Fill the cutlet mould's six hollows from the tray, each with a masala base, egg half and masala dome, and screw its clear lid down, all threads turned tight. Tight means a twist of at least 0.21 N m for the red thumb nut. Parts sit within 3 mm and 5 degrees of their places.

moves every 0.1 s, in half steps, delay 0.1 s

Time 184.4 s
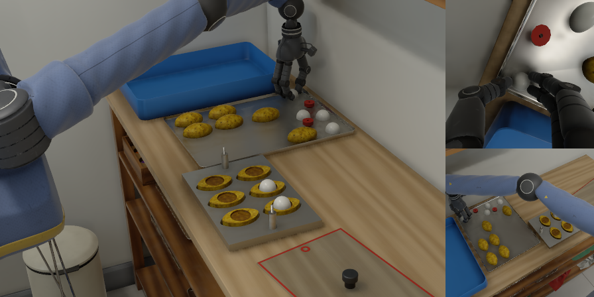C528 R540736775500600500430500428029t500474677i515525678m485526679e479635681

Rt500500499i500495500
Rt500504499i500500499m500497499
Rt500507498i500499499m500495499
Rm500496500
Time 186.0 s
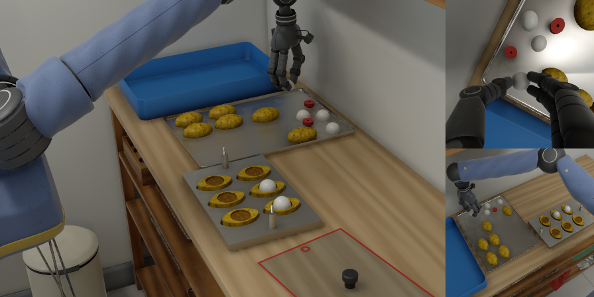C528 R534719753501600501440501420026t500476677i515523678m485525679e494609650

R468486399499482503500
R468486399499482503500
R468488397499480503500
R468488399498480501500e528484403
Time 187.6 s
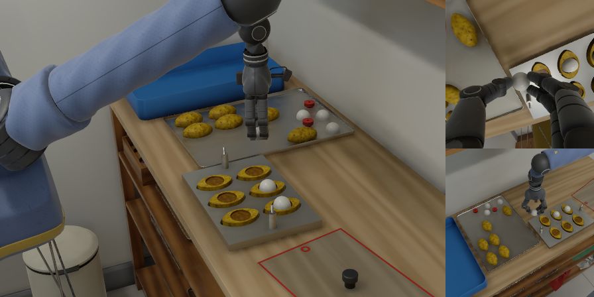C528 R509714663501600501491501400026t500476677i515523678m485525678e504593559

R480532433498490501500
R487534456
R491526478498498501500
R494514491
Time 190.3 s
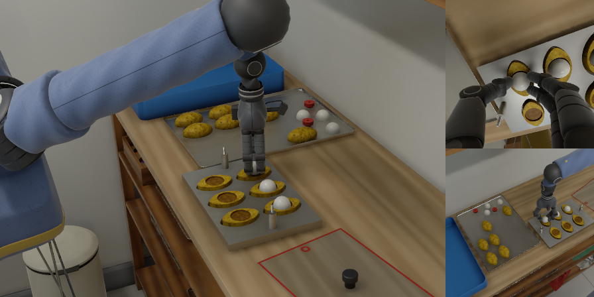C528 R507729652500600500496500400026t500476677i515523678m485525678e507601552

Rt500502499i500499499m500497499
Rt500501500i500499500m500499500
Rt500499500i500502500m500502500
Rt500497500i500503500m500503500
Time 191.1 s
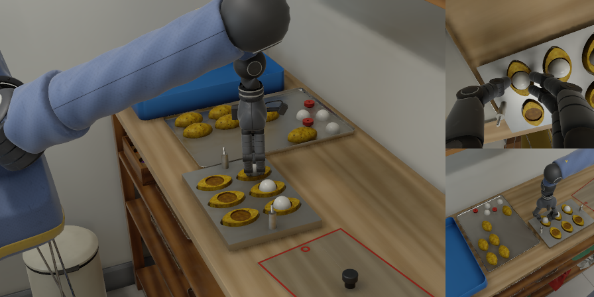C528 R507729652500600500496500400036t500470677i515528678m485529679e507601552

R496492501
R496484501
R500466504
R502446510
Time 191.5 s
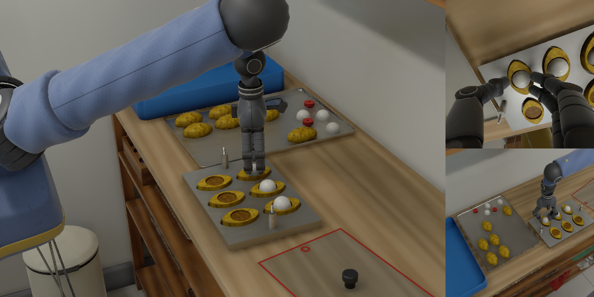C528 R507725652500600500496500400037t500469677i515528678m485529679e506599551

R508438525500504500500
R514440542500510500500e491470532
R524458561500516500500e498476555
R535476583500522500500
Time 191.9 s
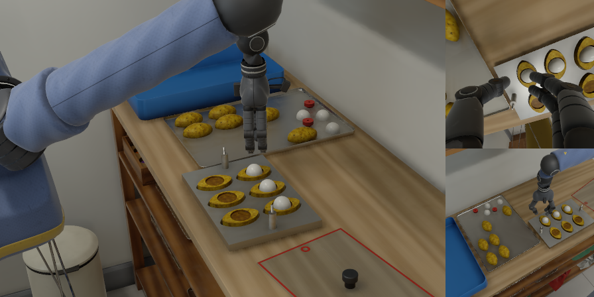C528 R510713661500600500489500401037t500469677i515528678m485529679e504593558

R539492592500526500500
R540498596499528498500
R540500596499528498500
R540502596502528499500e509514593
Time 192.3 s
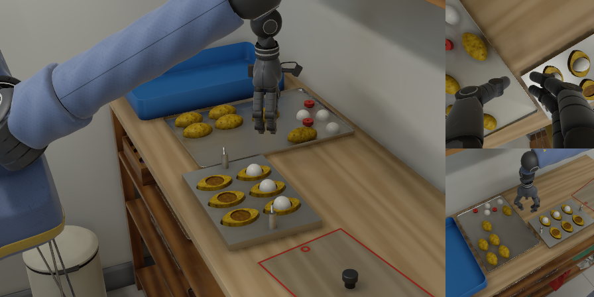C528 R520713682499600499469499405037t500469677i515528678m485529679e507594579

R542506595502528499500
R541510593501528497500
R539514594501528497500
R539516594501528497500
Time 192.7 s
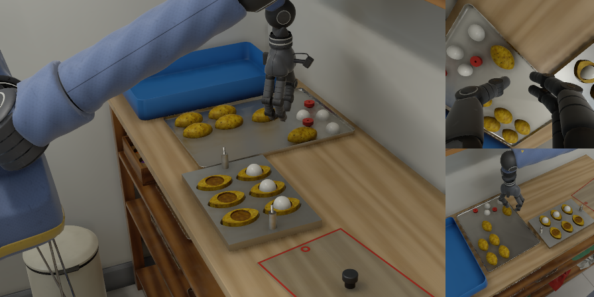C528 R529716703499600499449499414037t500469677i515528678m485529679e508599600

R541516593501528497500
R542516595501528497500e492536600
R539516592501526497500
R537518587501524497500
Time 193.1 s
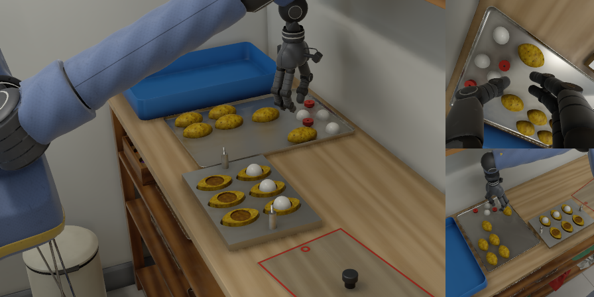C528 R538720724499600499432498426037t500469677i515528678m485529679e506606622

R532520569501520497500
R522522549501514497500
R513516532501508497500
R504508516501504497500
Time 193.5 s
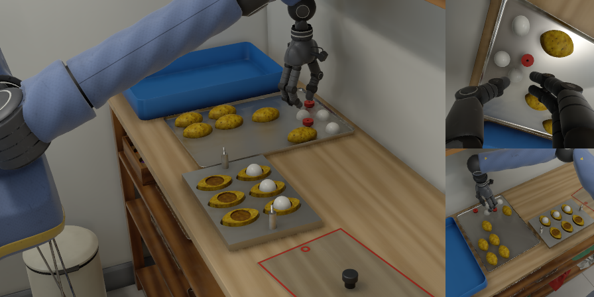C528 R544724735499600499424499435037t500469677i515528678m485529679e503613636

R500502504
R498500501501500497500
R498500501
hold
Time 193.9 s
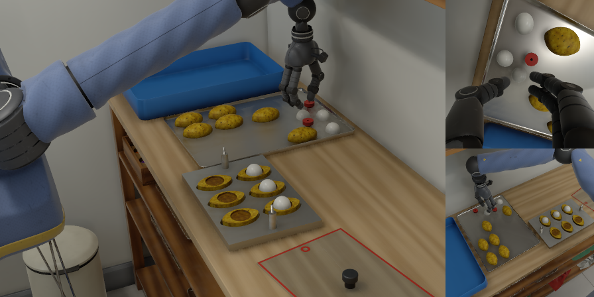C528 R544725736500600500424500435037t500469677i515528678m485529679e504614636

hold
hold
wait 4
R497504499
R496512501
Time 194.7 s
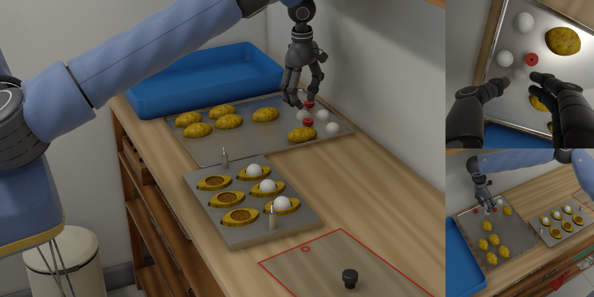C528 R544726736500600500424500435037t500469677i515528678m485529679e504614636

R497524503
R497532503
R497532503
R496524501
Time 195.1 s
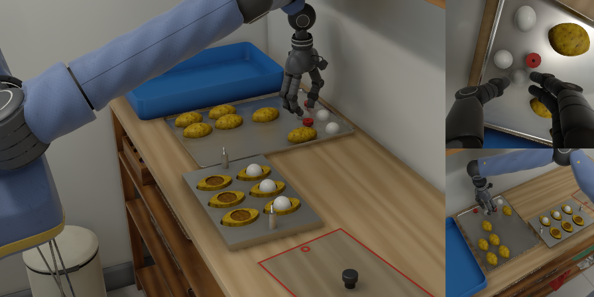C528 R544732737500600500424500435037t500469677i515528678m485529679e505618637

R496516501
R498512501
hold
hold
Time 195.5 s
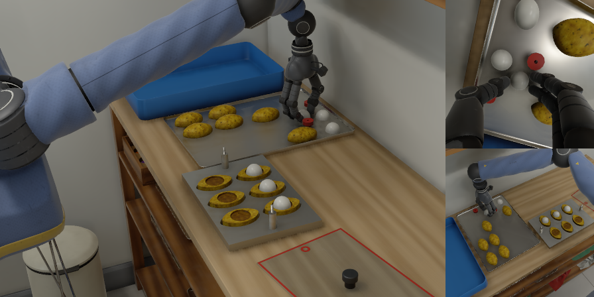C528 R544736737500600500424500435037t500469677i515528678m485529678e505620637

hold
Rt500505499i500497500m500495499
Rt500506499i500496500m500494499
Rm500494500
Rt500505500i500496500m500495500
Rt500499500i500496500m500501500
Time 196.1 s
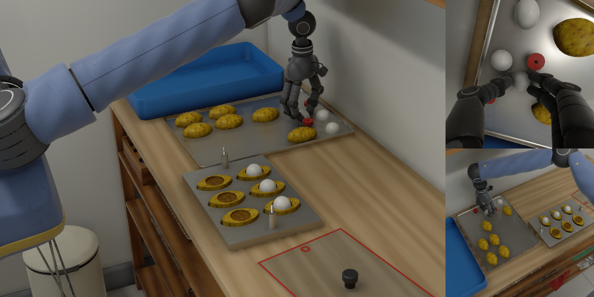C528 R544736737500600500424500435029t500473676i515525678m485526678e505620637

Ri500496500
Rt500503499i500500499m500497499
Rt500507498i500499499m500495499
Rt500506499i500501500
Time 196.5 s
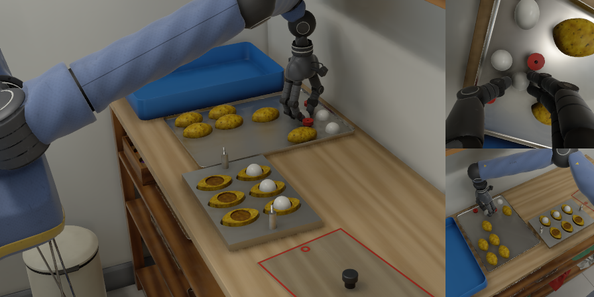C528 R544736737500600500424500435029t500473677i515523678m485525678e505620637

Rt500504499i500499500m500497499
R496494500m500496499
R496486500
R497474499
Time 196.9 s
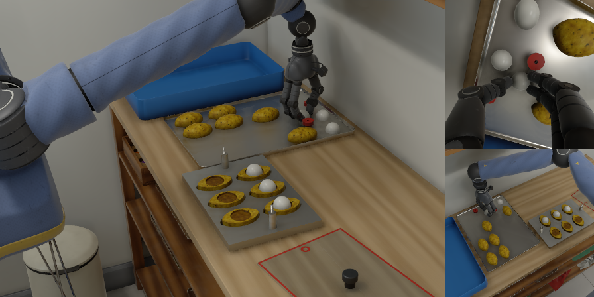C528 R544735737500600500424500435028t500474677i515524678m485525678e505619637

R496454495
R492440486500498500500e492466490
R485442467500494500500t500504499i500498499e498460468
R479456446500492500500e508466445
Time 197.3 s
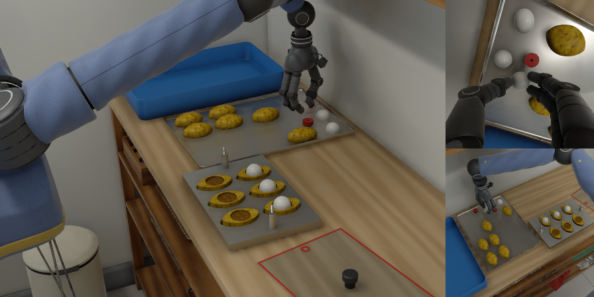C528 R543725734500600500425500434028t500474677i515524678m485525678e505611632

R472474425500488500500
R466490408498484501500i500498500m500495499
R461496401499482503500t500505499
R459496402499482503500
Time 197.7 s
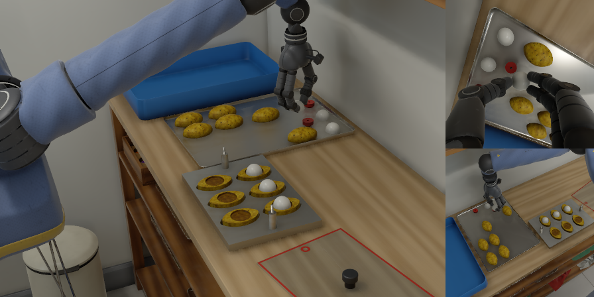C528 R537721717501600500432501427027t500475677i515523677m485525678e509605611

R461494401498482501500
R460496400498482501500e507484405
R462496399499482503500e503486404
R460496400499482503500e501492405
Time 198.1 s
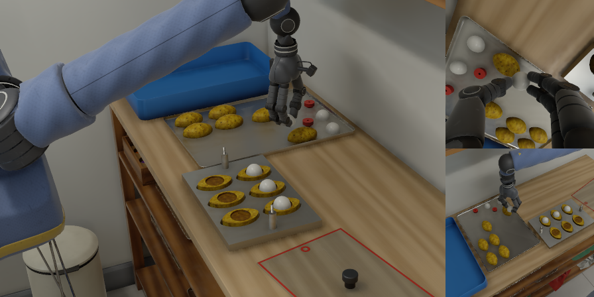C528 R529721695501600501443501418027t500475677i515524678m485525678e510601588

R463496401498482501500e497494406
R463496401498482501500e495496407
R460496400499482503500e492500404
R460496400498482501500
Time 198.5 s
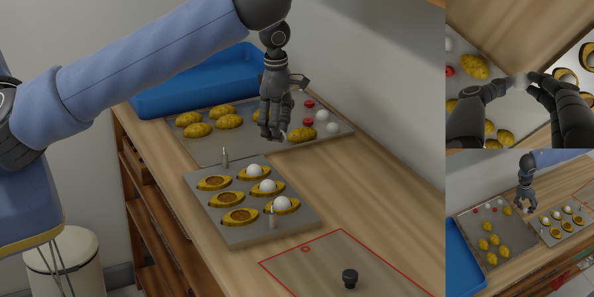C528 R521720672501600501455501411027t500475677i515524678m485525678e509599566

R463496401498482501500
R461496401498482501500
R463496401498482501500e479508403
R463496401496482501500e474508403
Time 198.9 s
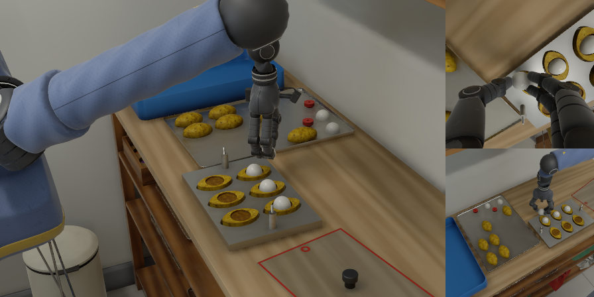C528 R513720650501600501467501405027t500475677i515524678m485525678e504600543

R460496400496482501500e473518399
R461496401498482501500e468522397
R463496401498482501500e463524396
R464496403498482501500e461532397
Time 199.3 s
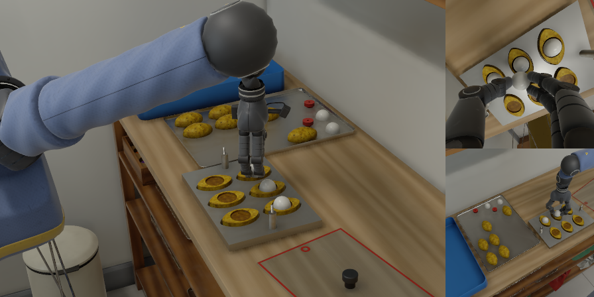C528 R505720628501600501481501402027t500475677i515524678m485525678e497604520

R465496406498484501500e459538402
R466498414496486501500e462542410
R473504433496488501500e470536435
R482508454498492501500
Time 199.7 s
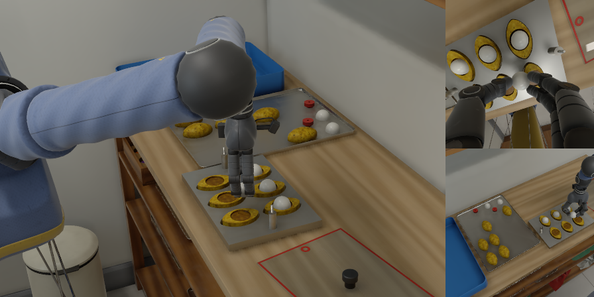C528 R498720608501600501493501400027t500475677i515524678m485525678e489612501

R490506476498496501500
R494504490
hold
R497498499
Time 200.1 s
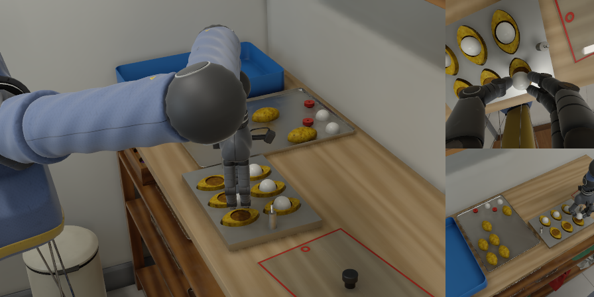C528 R497722603500600500496500400027t500475677i515524678m485525678e487615498

hold
hold
hold
hold
hold
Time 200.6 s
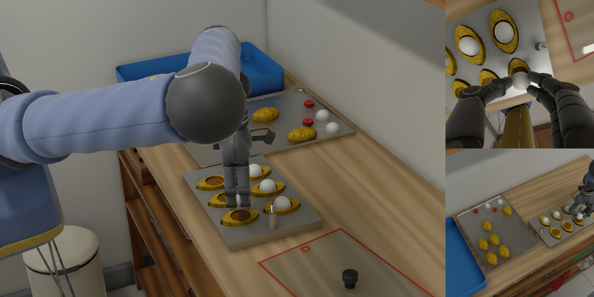C528 R497722603500600500496500400027t500475677i515524678m485525678e487615498

R497498503
hold
hold
R498496501
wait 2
R496508501
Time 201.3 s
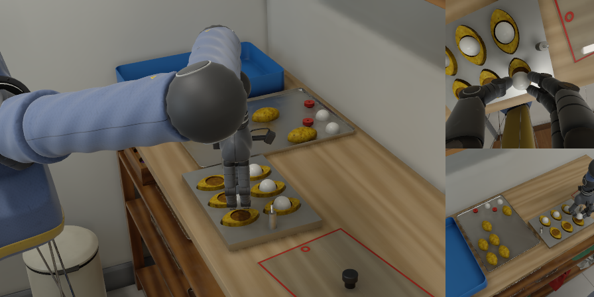C528 R497722603500600500496500400027t500475677i515524678m485525678e487614498

R496518501
R498522501
R498520501
R496518500
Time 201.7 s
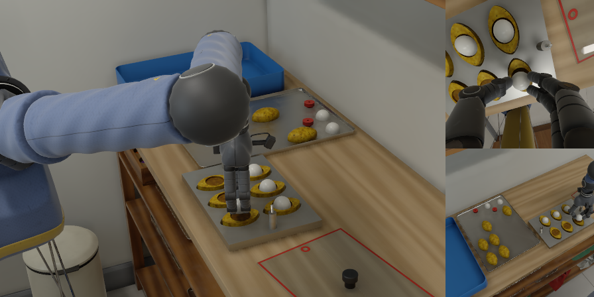C528 R497725603500600500496500400027t500475677i515524678m485525678e488616499

R496514501
R498506501
R498500501
hold
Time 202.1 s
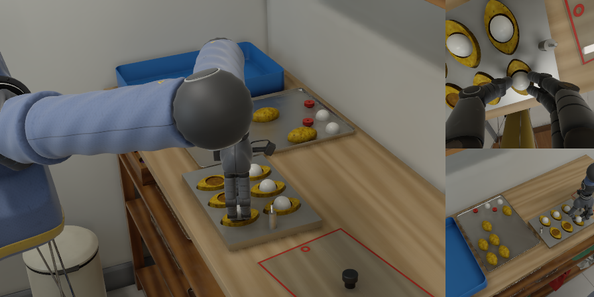C528 R497729603500600500496500400027t500475677i515524678m485525678e489618499

hold
Rt500502499i500499499m500497499
Rt500501500i500499500m500499500
Rt500498500i500502500m500502500
Rt500497500i500503500m500503500
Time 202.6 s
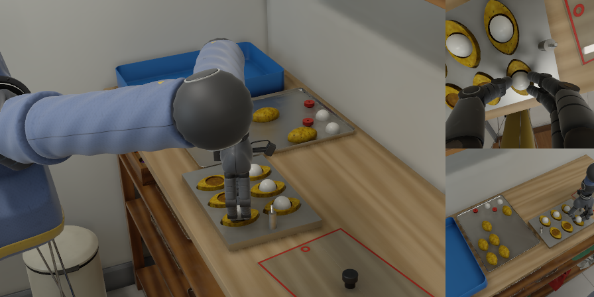C528 R497729603500600500496500400028t500474677i515524678m485526679e489618499

Rt500496500i500505500m500504500
Rt500496500m500503500
Rm500501500
hold
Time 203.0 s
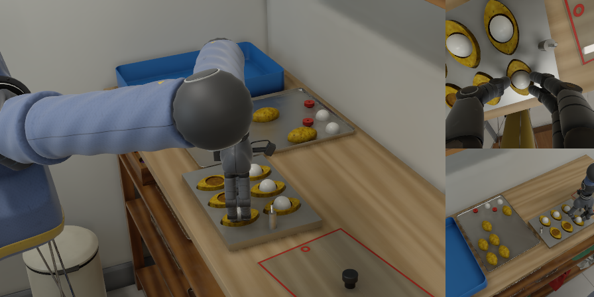C528 R497729603500600500496500400037t500470677i515529678m485529679e489618499

R498492501
R498482501e493494492
R497466503e489486494
R498448507500502500500e487482494
R505450517500508500500
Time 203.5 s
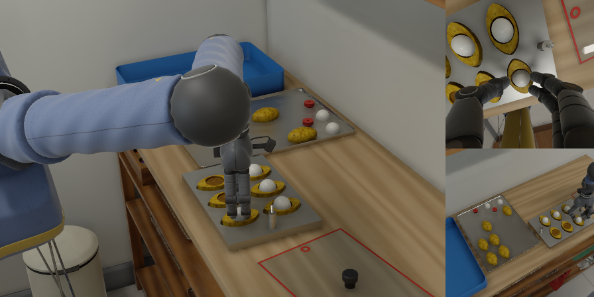C528 R497724603500600500495500400037t500469677i515529678m485529679e487614498

R517466538500518500500
R525484557498526501500
R531494572500532500500
R533498577500534500500e535474572
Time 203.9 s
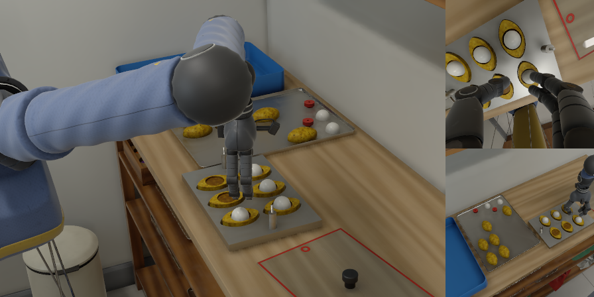C528 R501718613500600500480500402037t500469677i515529678m485529679e493607511

R534500575500536500500e532476575
R533500577502536499500e531484574
R533500577501536497500e532492569
R535500577501536497500e531494572
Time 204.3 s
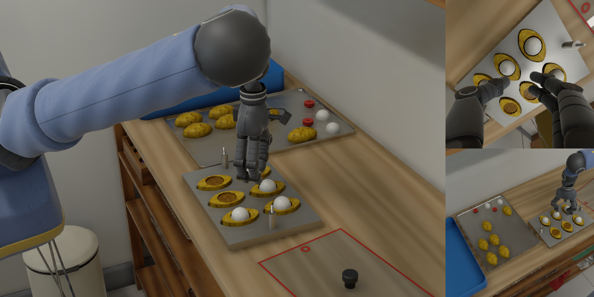C528 R509719630499600499454499411037t500469677i515529678m485529679e500602529

R535500577502536499500e525496570
R533498577502536499500
R533500577501536497500
R533498577501536497500
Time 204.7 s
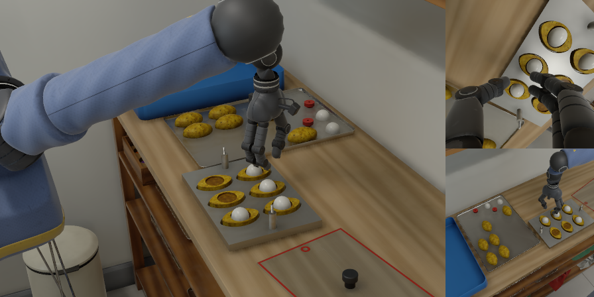C528 R517719647499600499431499427037t500469677i515529678m485529679e506601546

R535500577502536499500e521506569
R535500577502536499500e518506572
R535500577501536497500e518510572
R533500577501536497500e516512573
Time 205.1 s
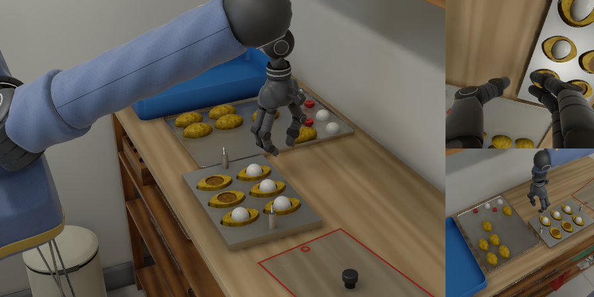C528 R525720664499600499414499449037t500469677i515529678m485529679e509601564

R533498577502536499500e514514572
R533500577502536499500e512516573
R535500577501536497500
R535500577501536497500
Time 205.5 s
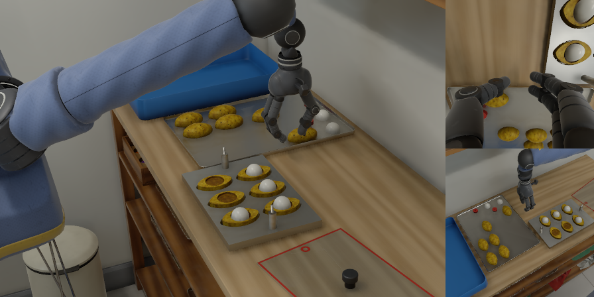C528 R533720681499600500403499475037t500469677i515529678m485529679e512604581

R535500577501536497500
R533500577501534497500
R533498577501534497500
R533500577502536499500e499522584
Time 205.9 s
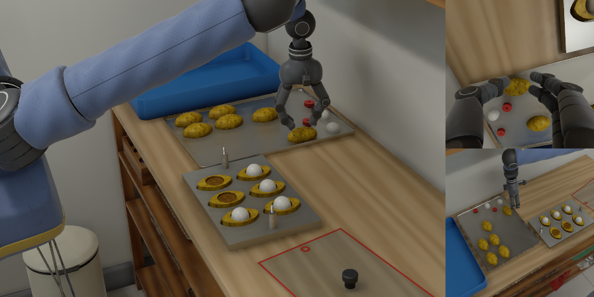C528 R541721698500600500400500502037t500469677i515529678m485529679e512608598

R535500577502536499500
R533500577499536498500e485514592
R535500577499536498500e477508599
R533498577501536497500e478516597
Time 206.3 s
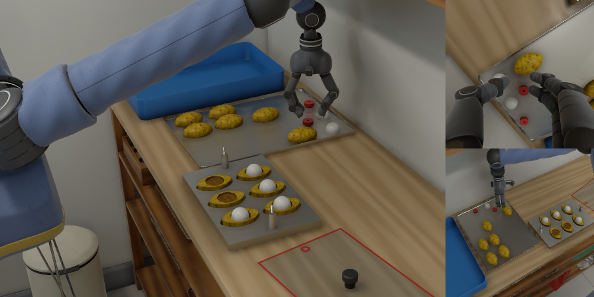C528 R549722715499600499404499529037t500469677i515529678m485529679e509610618

R535500577501536497500
R530506570501530497500
R524512555501522497500
R514512535501514497500
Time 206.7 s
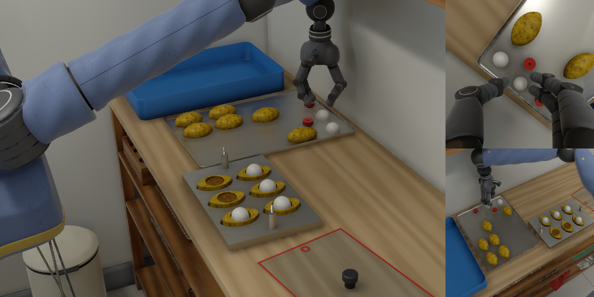C528 R557723731499600500414499552037t500469677i515529678m485529679e505617637

R507506517501508497500
R500502506
hold
hold
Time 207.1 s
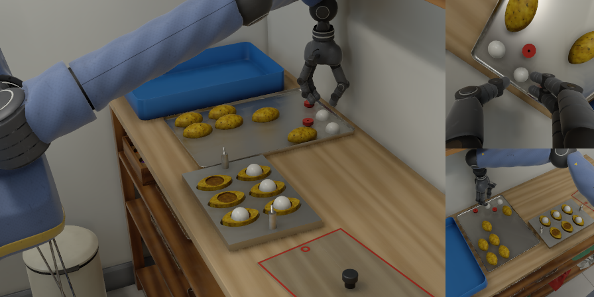C528 R558725734500600500417500556037t500469677i515529678m485529679e504619639

R498498501
hold
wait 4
R496498500
hold
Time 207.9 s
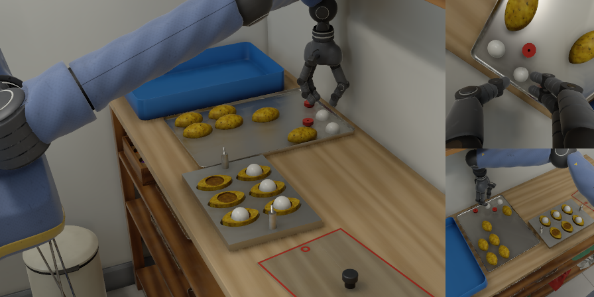C528 R558725735500600500417500556037t500469677i515529678m485529679e504619639

R497496499
R497496499
hold
hold
R496504501
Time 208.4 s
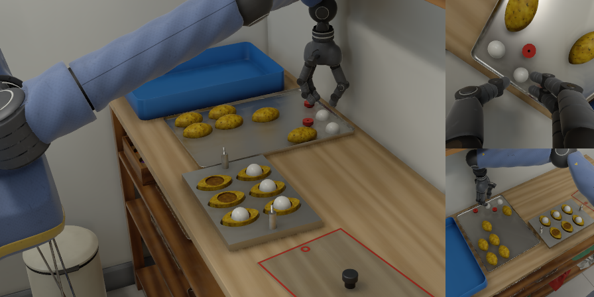C528 R558725734500600500417500556037t500469677i515529678m485529679e504619639

R496512501
R496524501
R497532503
R497530503
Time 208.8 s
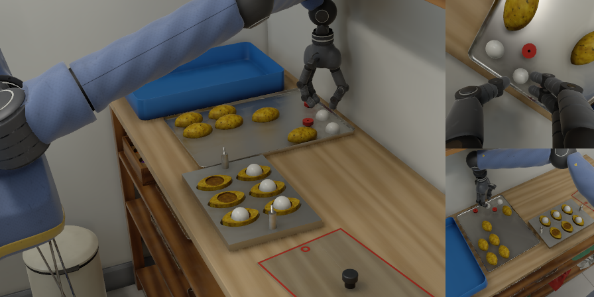C528 R558729734500600500417500556037t500469677i515529678m485529679e505622639

R496524501
R496518500
R497512499
hold
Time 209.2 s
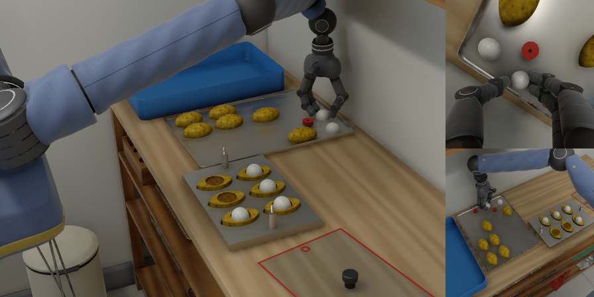C528 R558735735500600500417500556037t500469677i515529678m485529679e506625640

hold
hold
R496498501t500505499i500496500m500495499
Rt500506499m500494499
Rt500506500i500495500m500494500
